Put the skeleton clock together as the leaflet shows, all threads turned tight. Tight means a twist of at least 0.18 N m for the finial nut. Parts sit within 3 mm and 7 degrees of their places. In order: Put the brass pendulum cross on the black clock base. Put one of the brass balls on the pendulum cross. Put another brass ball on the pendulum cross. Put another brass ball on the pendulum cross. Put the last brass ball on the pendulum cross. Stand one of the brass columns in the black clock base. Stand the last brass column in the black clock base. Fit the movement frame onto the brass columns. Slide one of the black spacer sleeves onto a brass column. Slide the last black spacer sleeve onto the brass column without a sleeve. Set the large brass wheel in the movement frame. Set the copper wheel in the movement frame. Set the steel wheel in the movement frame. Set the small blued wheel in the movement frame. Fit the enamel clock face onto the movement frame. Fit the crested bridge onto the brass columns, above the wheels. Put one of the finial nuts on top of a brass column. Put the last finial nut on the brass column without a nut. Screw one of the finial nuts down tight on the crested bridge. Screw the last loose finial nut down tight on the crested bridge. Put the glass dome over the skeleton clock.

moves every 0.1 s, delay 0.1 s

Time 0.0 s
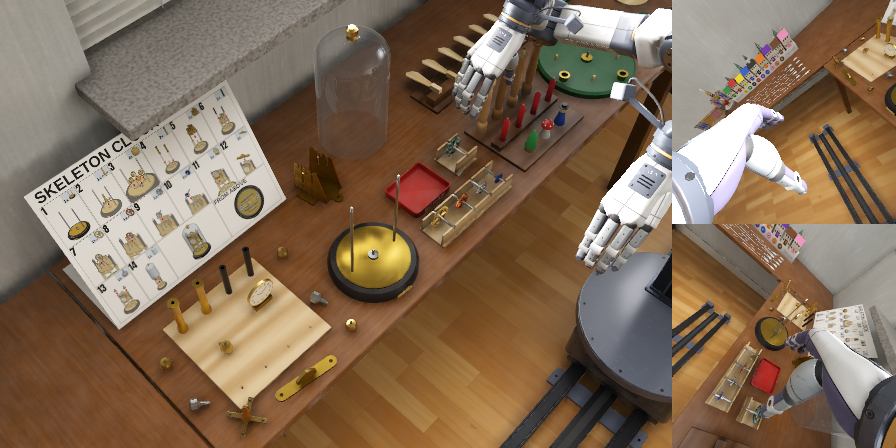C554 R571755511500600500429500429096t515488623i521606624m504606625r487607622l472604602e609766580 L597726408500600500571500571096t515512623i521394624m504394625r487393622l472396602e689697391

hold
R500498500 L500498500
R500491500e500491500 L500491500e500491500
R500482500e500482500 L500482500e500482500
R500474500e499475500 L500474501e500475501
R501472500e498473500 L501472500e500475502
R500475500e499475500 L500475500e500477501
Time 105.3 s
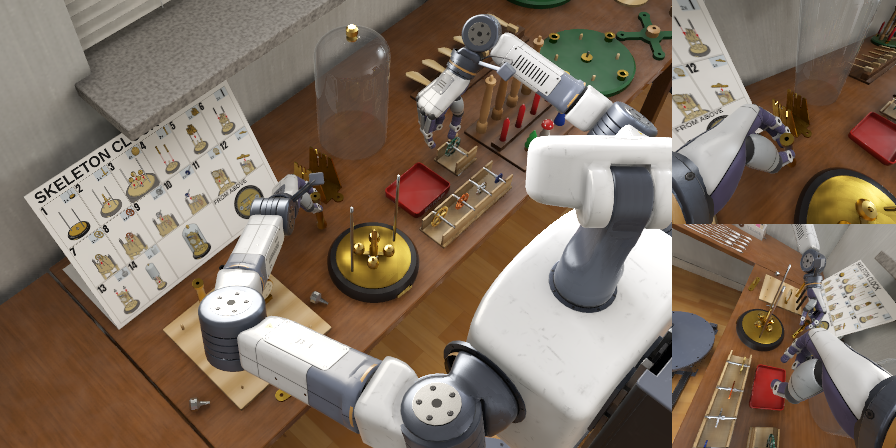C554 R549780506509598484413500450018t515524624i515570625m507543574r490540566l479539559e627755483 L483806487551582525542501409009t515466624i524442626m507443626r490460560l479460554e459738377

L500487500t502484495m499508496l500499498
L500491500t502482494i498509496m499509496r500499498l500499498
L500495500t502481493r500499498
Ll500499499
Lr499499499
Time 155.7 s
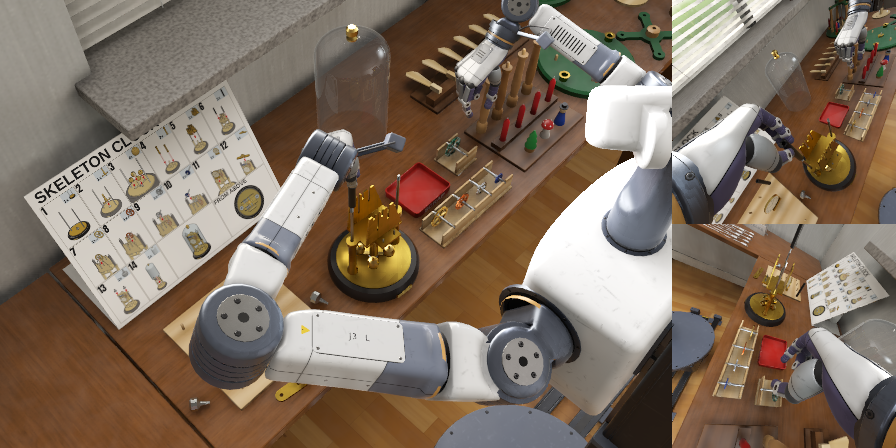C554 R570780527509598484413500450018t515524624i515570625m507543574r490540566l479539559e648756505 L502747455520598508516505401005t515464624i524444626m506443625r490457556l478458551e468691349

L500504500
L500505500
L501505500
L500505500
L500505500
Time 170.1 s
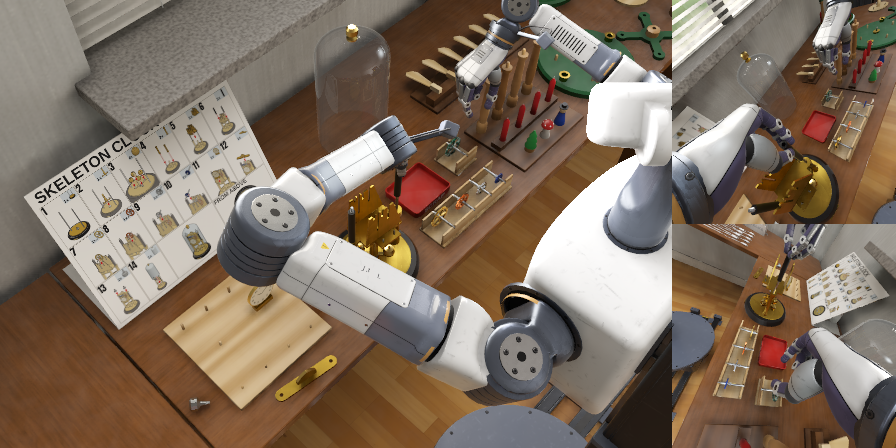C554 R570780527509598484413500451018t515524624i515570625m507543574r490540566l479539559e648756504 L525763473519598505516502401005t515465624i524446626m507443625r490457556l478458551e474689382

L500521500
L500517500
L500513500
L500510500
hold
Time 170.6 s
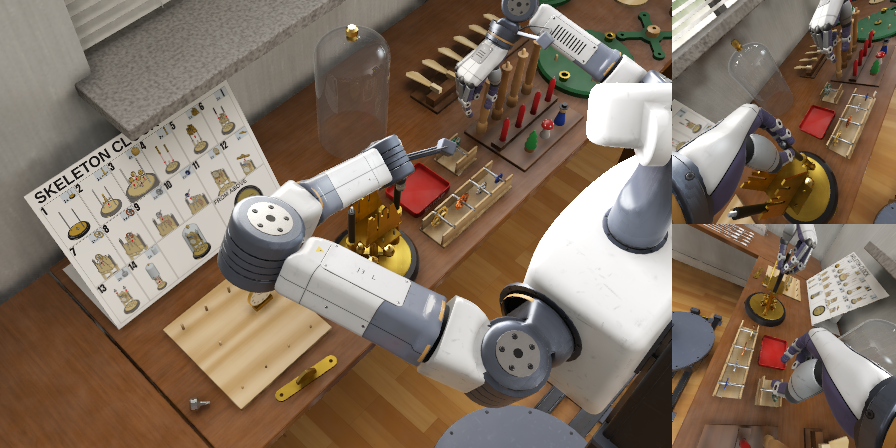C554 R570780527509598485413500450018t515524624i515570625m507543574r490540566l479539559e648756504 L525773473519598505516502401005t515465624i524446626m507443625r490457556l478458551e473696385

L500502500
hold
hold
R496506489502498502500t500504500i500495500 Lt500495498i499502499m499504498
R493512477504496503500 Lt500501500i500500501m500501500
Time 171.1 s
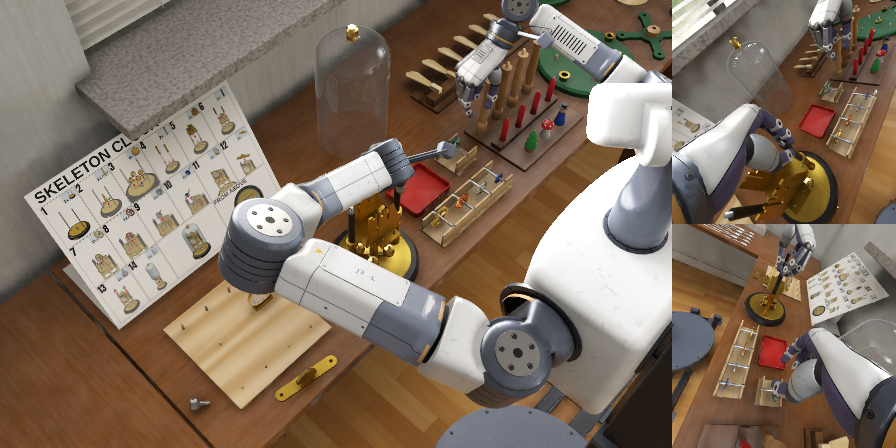C554 R570780527509598485413500450018t515524624i515570625m507543574r490540566l479539559e648755504 L525774473519598506516503401005t515465624i524447626m507443625r490457556l478458551e472697385

R490519464507495505500t500504500i500495500 Lt500502500i500498500m500498500
R488521460508494506500t500501500i500499500 Lt500504500i500495500m501495500
R486524455509493507500t500503499i500495499m500500499 Lt500508500i501487499m500490500r500501502l500501501
R486524453509493507500t500502500i500499500m500501500 L500499500i500486499r500501504l501502505
R486525451509493507500t500502500i500496499m500500499 L500497500t500503500i500492499m499495500l501501504
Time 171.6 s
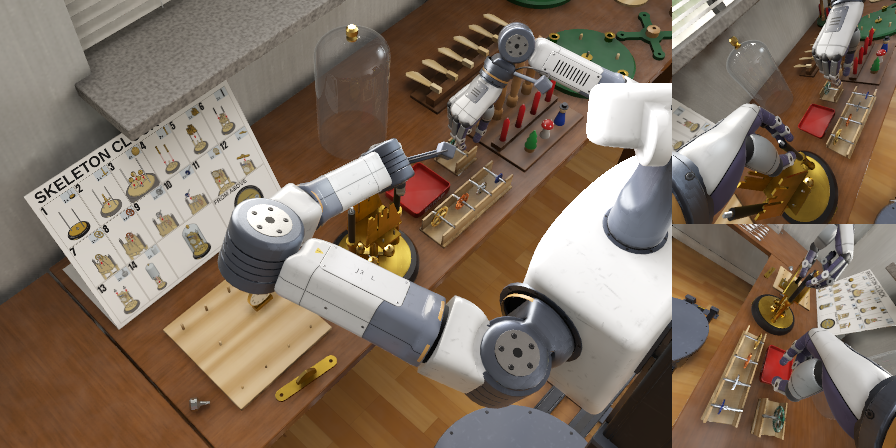C554 R564790509500600498419499442009t515529624i515563625m507543574r490540566l479539559e654761499 L525774473519598505516502401020t515472624i524438626m507435625r490458557l478459551e472697385

R486525452508492507500t500506499i501493498m500500497r500501498l500500498 L499494500m500499500r500501506l501502504e501493499
R486525453508492507500t500500501i500499500m499500500r500501500l500501500 L499491500i500501500r500501505l501501504e502491499
R487524456508493507500t500503499i500497499m499500500r500500499l500500499 L499488499r500501504e502489497
R489524464507495506500t500497501i499505502m500500502r500500501l500500501 L498484499r500500502l500500503e502488495
R491523475505496504500i499504501 L496480497500501501500r500500502e501486491
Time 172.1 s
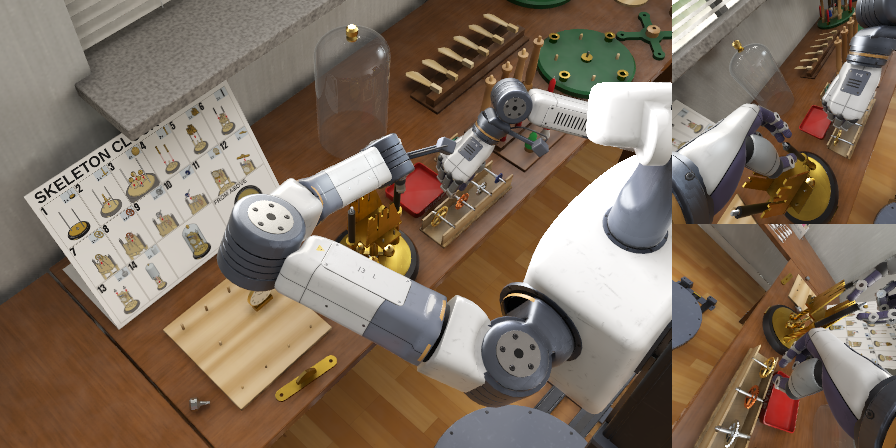C554 R557802487489599512426500432004t515533624i516559624m506543573r490540565l479539559e656770492 L525770473519598505516502401025t515473624i524433625m507433625r490459565l479461558e473694384

R494521488r500500501 L488479491500504500500e498485481
R496517497501499501500 L479483483500508500500e494487469
R498511501 L468489475500511500500e491492458
R499506501 L463495469499514500500
L460497466499515500500
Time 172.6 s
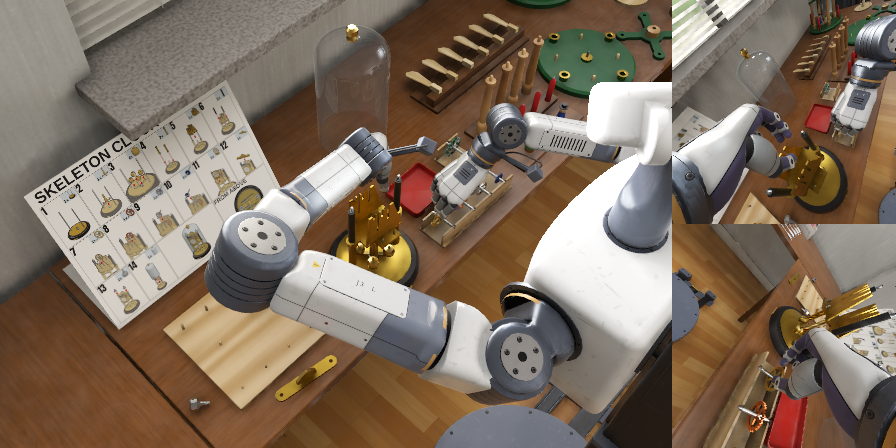C554 R554810483486598515428500430009t515530624i515563625m507543574r490540566l479539559e656774488 L515763466518598503505503400025t515473624i524433625m507433625r490459566l478461559e471688373

L459497466499516500500
L459498465500516500500
L459498465500517501500
L460498465499517501500e497522464
L461497466499516501500e500516470
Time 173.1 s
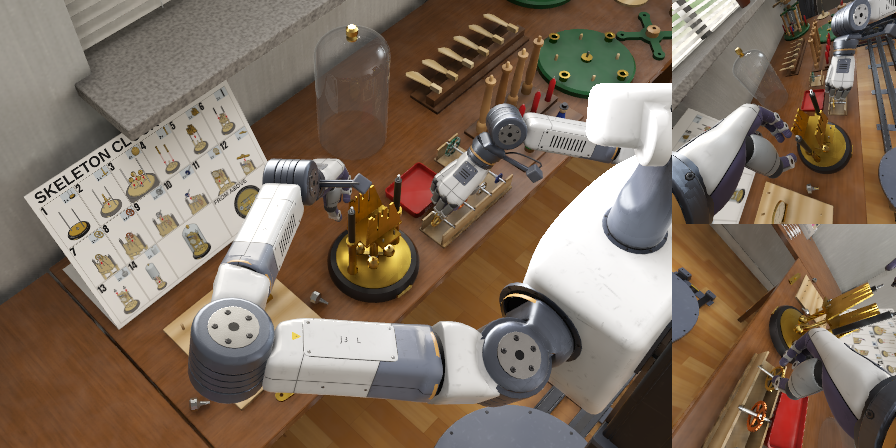C554 R554810483486598515428500430009t515530624i515563625m507543574r490540566l479539559e656774487 L495761449518598498479502402025t515473624i524433625m507433625r490459566l478461559e465698349

L461497467499516500500e501514473
L463498469499515500500
L466498473500513501500
L472499477500511501500
L479499483499508501500
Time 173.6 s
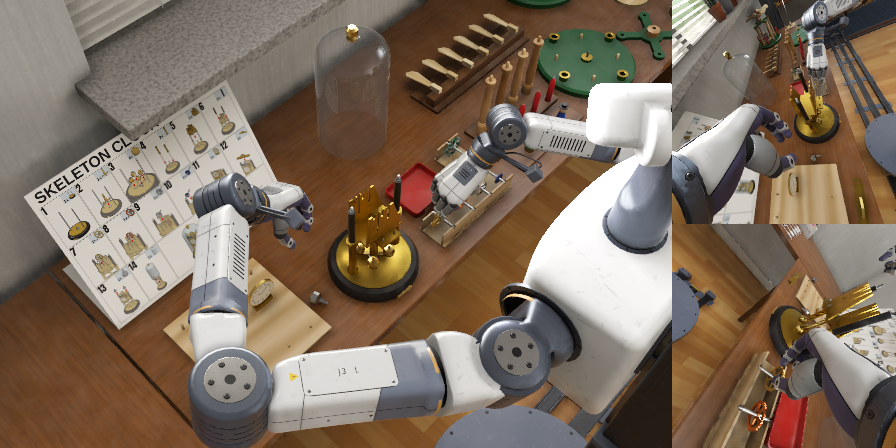C554 R554810483486598515428500430009t515530624i515563625m507543574r490540566l479539559e656774487 L477760433516599493457501410025t515473624i524433625m507433625r490459566l478461559e466706337

L486499488499506500500
L492499494
L496500497500502500500
L498500499
L499500499
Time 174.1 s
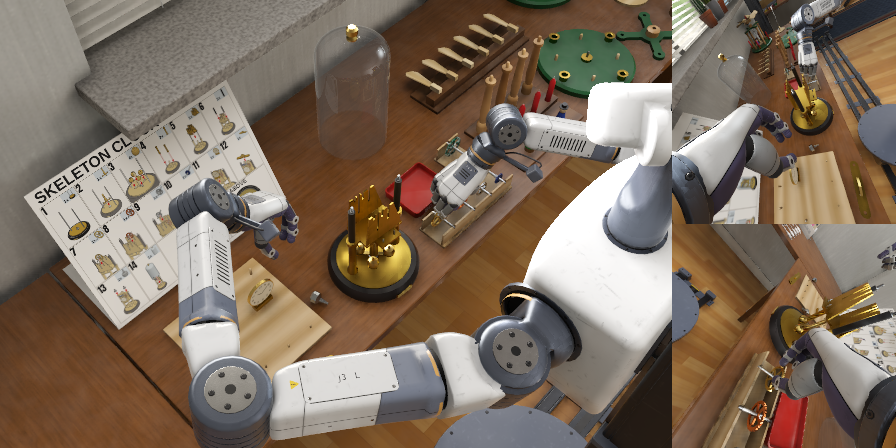C554 R554810483486598515428500430009t515530624i515563625m507543574r490540566l479539559e656774487 L471760429515598492450500414025t515473624i524433625m507433625r490459566l478461559e466707334

hold
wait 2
R499509502
R498517503
R497521503
R497518503
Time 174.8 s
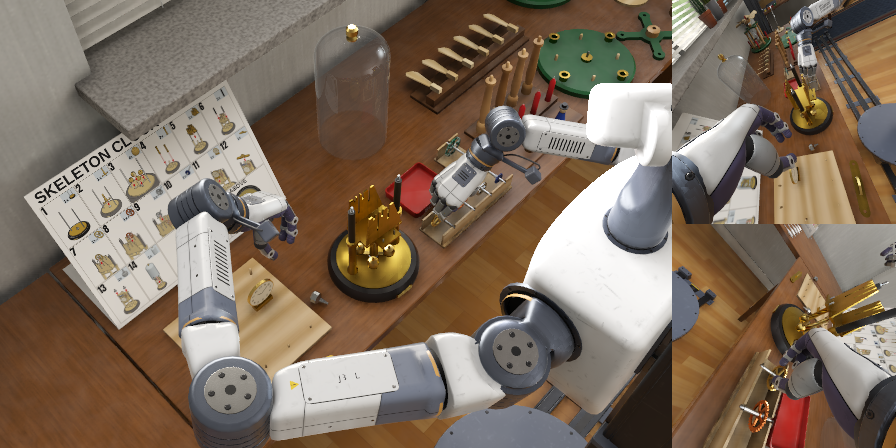C554 R554813484486598515428500430009t515530624i515563625m507543574r490540566l479539559e656775487 L471760429515598491450500414025t515473624i524433625m507433625r490459566l478461559e466707334

R498515502
R499511502
R499506501
hold
hold
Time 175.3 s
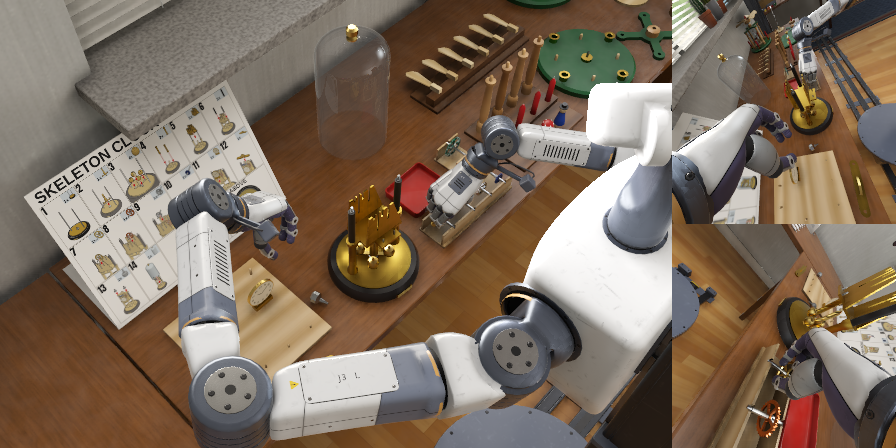C554 R553820485486598515428500430009t515530624i515563625m507543574r490540566l479539559e655777485 L471760429515598491450500414025t515473624i524433625m507433625r490459566l478461559e466707334

Rt500506500i501495500
hold
Rt500506500i501495500
Rt500502499
Rt501506498i501494498m500500499r500500499l500500499
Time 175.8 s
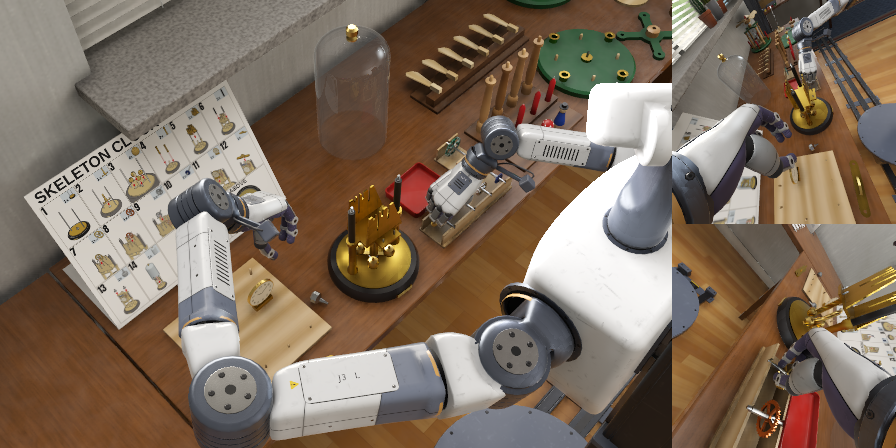C554 R553820485486598515428500430000t515536624i516558625m507543574r490540566l479539559e655777485 L471760429515598491450500414025t515473624i524433625m507433625r490459566l478461559e466707334

Rt500502499i500498499m499500500r500500501l501500500
Rt500505499i500495498m500500499r500500499l500500499
Rt500508497i501492497m500500497r500500497l500500497
Rt501509497i502490497l501500497
Rm500500497r500500497
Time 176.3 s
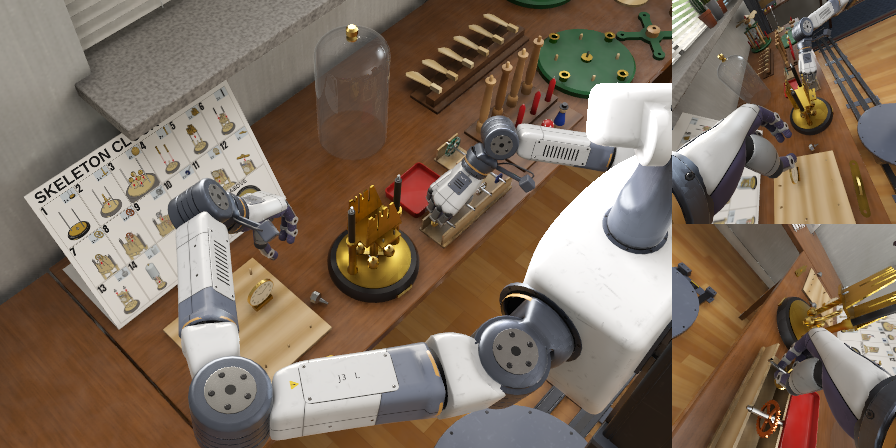C554 R553820485486598515428500430000t515539623i516556624m506544572r490540564l479539557e655777485 L471760429515598491450500414025t515473624i524433625m507433625r490459566l478461559e466707334

Rm500500497r500500497l501501498
R500499500m500500497l500500498
R500498500m500500497r500500497l500500498
R500497500m500500497l500500498
R500497500m500500497r500501497l500501498
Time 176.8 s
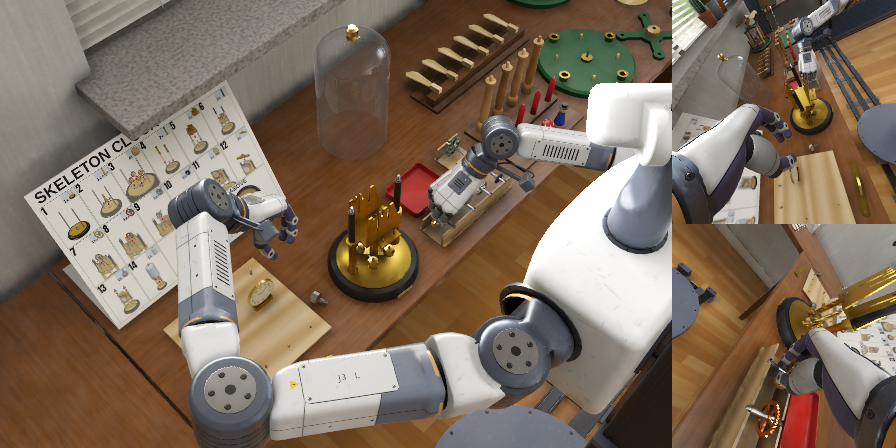C554 R553820485486598515428500430000t516539623i517555625m506544567r490540560l479540554e655777485 L471760429515598491450500414025t515473624i524433625m507433625r490459566l478461559e466707334

hold
Rm500501497l500501499
Rr499501499l500501499
hold
hold
Rr500501499
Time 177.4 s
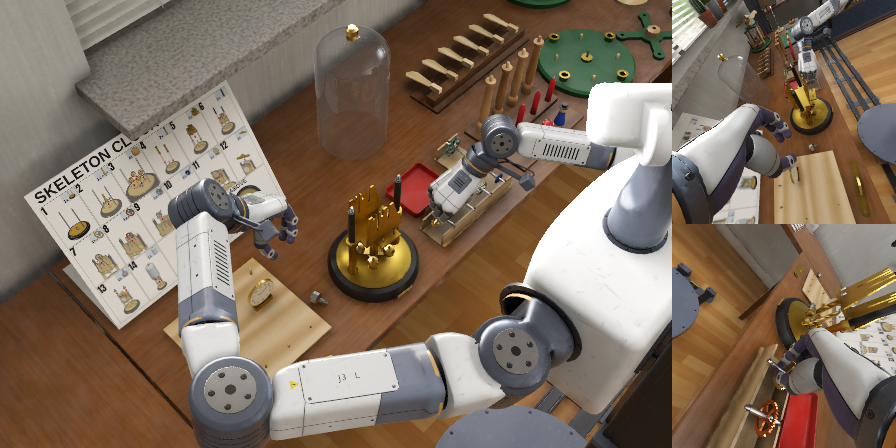C554 R553819485486598515428500430000t516539623i517555625m506545563r490542556l478541551e655777486 L471760429515598491450500414025t515473624i524433625m507433625r490459566l478461559e466707334

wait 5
R500501500
R500502500
R500503500
Rt501506498i500494498
R500502500t500502499i500498499
Rt500499500i500501500
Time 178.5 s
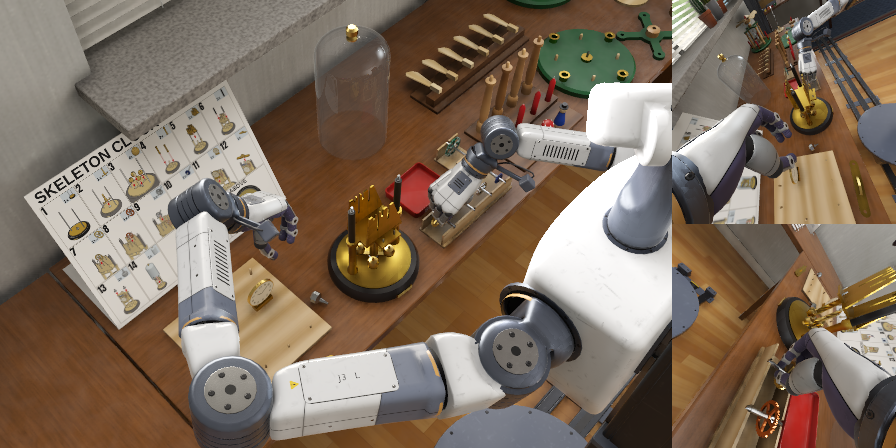C554 R553820485486598515428500430000t516539623i517555625m506545563r490542556l478541551e655777485 L471760429515598491450500414025t515473624i524433625m507433625r490459566l478461559e466707334

Rt500497500i500503500
Ri500502500
hold
Rt500498500i500502500m500499503r500499502l500499502
R500499500t500498501m500497504r500499504l501497503
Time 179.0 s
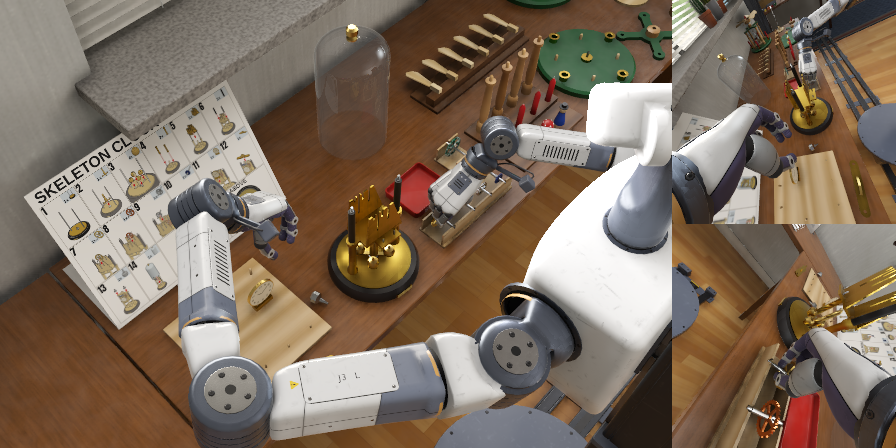C554 R553820485486598515428500430001t515536623i517558625m506545563r490542556l478541551e655777485 L471760429515598491450500414025t515473624i524433625m507433625r490459566l478461559e466707334

Rt500497501i499502501m500499507r500499503l500498505
R501499500m500500504r500499506
Ri499501500m500500503l501500503
Rm500500502r500499504l501500502
Rm500500502r500500502l501500502
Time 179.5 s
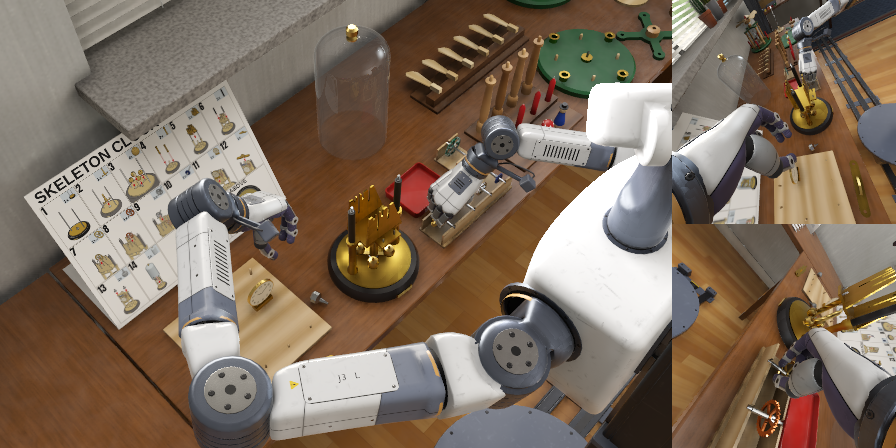C554 R553820485486598515428500430004t515533624i516561625m507543570r490540564l479539557e655777485 L471760429515598491450500414025t515473624i524433625m507433625r490459566l478461559e466707334

Rm500500502r500500502
Rt500505500i500496500m500501503l500500502
Rl500500501
Rt500502500i500497500
Rt500504499i501496499r500500499
Rt500508497i501491497m500500497r500500497l500500498
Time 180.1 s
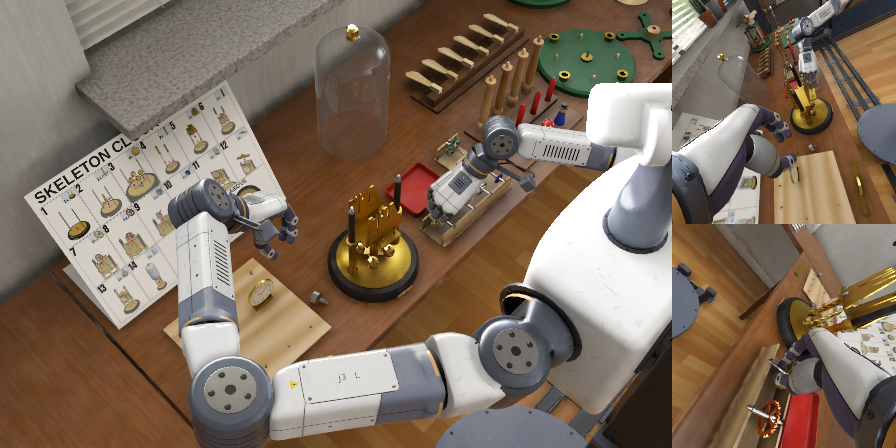C554 R553820484486598515428500430000t515537624i516558625m507544574r490540566l479539560e655777485 L471760429515598491450500414025t515473624i524433625m507433625r490459566l478461559e466707334

Rt501511496i502489496l501500497
Rt501509497m500500497r500500497
Rm500500497r500500497l501501497
R500499500m500500497r500500497
R500498500m500500497r500500497l500500498
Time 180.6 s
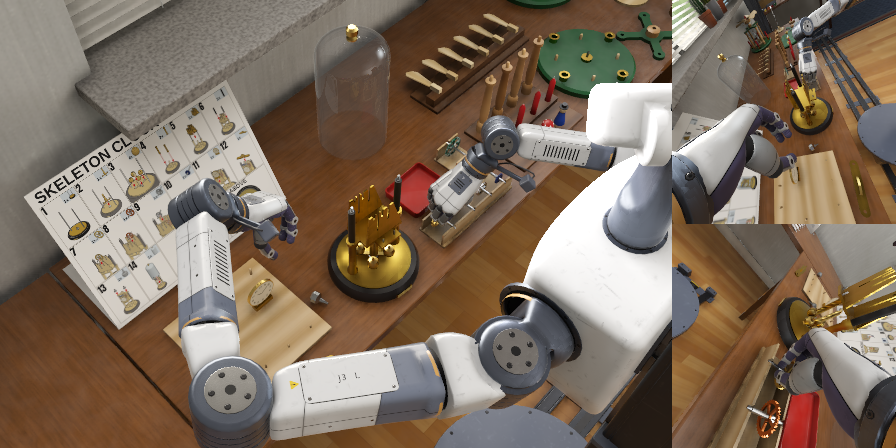C554 R553820484486598515428500430000t515540623i516556625m507544570r490540562l479539556e655777485 L471760429515598491450500414025t515473624i524433625m507433625r490459566l478461559e466707334

R500497500m500500497r500500497l500500498
R500497500
Rm500500497r500501498l500501498
R500498500
R500499500m500500497r500501498
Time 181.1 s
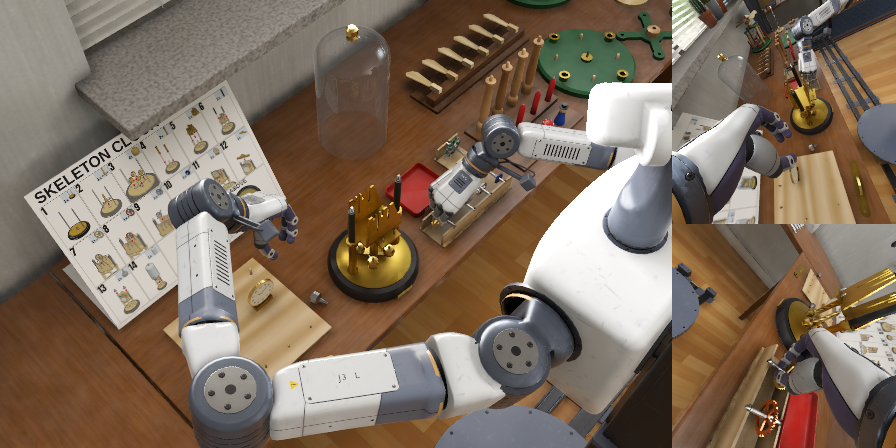C554 R553819484486598515428500430000t515539623i516556625m507544565r490541558l479540553e655777486 L471760429515598491450500414025t515473624i524433625m507433625r490459566l478461559e466707334

Rm500501498r499501499l500501499
hold
hold
Rr500501499l500501499
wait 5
R500487499
R499473497499500501500
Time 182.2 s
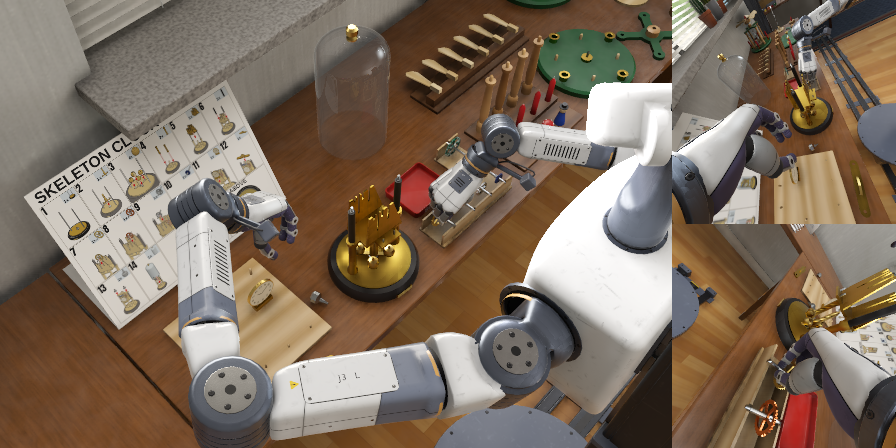C554 R553819484486598515428500430000t515539623i516556625m507545563r490542556l478542551e655777486 L471760429515598491450500414025t515473624i524433625m507433625r490459566l478461559e466707334

R497461490497501504500
R495458482495501506500
R494455476494502507500
R493453474494502508500
R493452472493502508500
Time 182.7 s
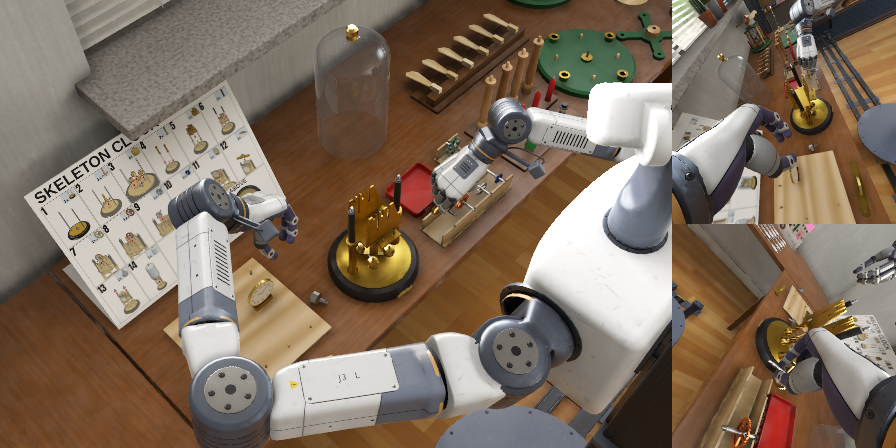C554 R550799477478597509427490432000t515539623i516556625m507545563r490542556l478542551e655774488 L471760429515598491450500414025t515473624i524433625m507433625r490459566l478461559e466707334

R492453473493502508500e491503500
R491453474493502509500e487505499
R488453475493502509500
R480456478493502510500
R470461483492502510500
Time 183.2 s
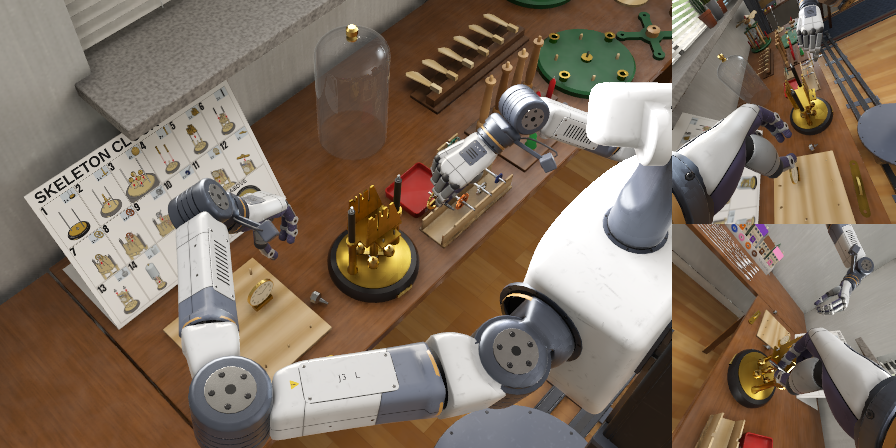C554 R545776464464593500428472437000t515539623i516556625m507545563r490542556l478542551e650776489 L471760429515598491450500414025t515473624i524433625m507433625r490459566l478461559e466707334

R459471491492502510500
R452481499492502509500
R449491503493502508500
R450498503494502507500
R457507501497502505500
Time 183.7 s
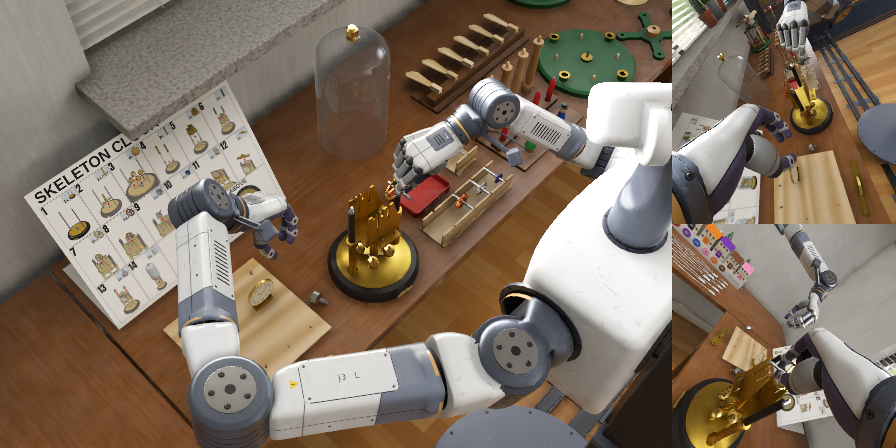C554 R523765461450586490431454444000t515539623i516556625m507545563r490542556l478542551e631780488 L471760429515598491450500414025t515473624i524433625m507433625r490459566l478461559e466707334

R467514498499501503500
R481517497e490509488
R492515498
R498510499
R500505500
